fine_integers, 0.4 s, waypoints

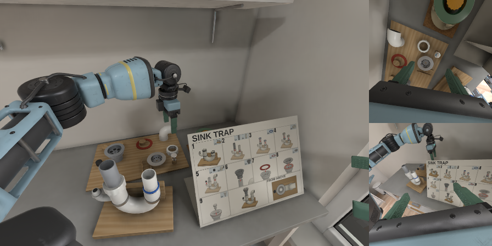R 442 -138 341, 23 89 -40, 96 -27 -4, 110. L 622 329 201, -1 1 -100, -62 -79 0, 78. Base. Camera 186 41 548, 75 38 -55, 45 -89 0
44230,-13795,34123,-17512,-12846,-11064,11000,62174,32949,20115,-29613,10238,143,7775,0,0,0

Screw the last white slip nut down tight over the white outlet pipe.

44230,-13809,34128,-17503,-12845,-11066,11000,66131,34987,6622,-31175,3162,16,7775,-4,4,-4
